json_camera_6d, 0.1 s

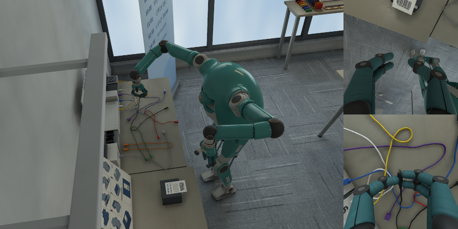R -237 -137 2334, 9 60 80, 99 3 -13, 4, tips 0 -12 129, 12 10 130, -12 9 131. L 191 250 1654, 2 69 72, -40 -65 64, 30, tips 0 24 145, 12 -23 146, -12 -23 146. Base. Camera 2312, -5 -73 -69
{"right": {"position": [-0.237, -0.137, 2.334], "rotation": [0.098, -0.803, 0.588, 0.991, 0.026, -0.129], "gripper": 0.004, "thumb": [0.000, -0.012, 0.129], "index": [0.012, 0.010, 0.130], "middle": [-0.012, 0.009, 0.131]}, "left": {"position": [0.191, 0.250, 1.654], "rotation": [-0.915, 0.303, -0.265, -0.402, -0.653, 0.642], "gripper": 0.030, "thumb": [0.000, 0.024, 0.145], "index": [0.012, -0.023, 0.146], "middle": [-0.012, -0.023, 0.146]}, "base": [0.000, 0.000, 0.000]}

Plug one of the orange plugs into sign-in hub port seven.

{"right": {"position": [-0.220, -0.125, 2.371], "rotation": [0.079, -0.728, 0.681, 0.994, 0.005, -0.110], "gripper": 0.000, "thumb": [0.000, -0.005, 0.126], "index": [0.012, 0.005, 0.127], "middle": [-0.012, 0.004, 0.128]}, "left": {"position": [0.191, 0.250, 1.654], "rotation": [-0.915, 0.303, -0.265, -0.402, -0.652, 0.643], "gripper": 0.030, "thumb": [0.000, 0.024, 0.145], "index": [0.012, -0.023, 0.146], "middle": [-0.012, -0.024, 0.146]}, "base": [0.000, 0.000, 0.000]}
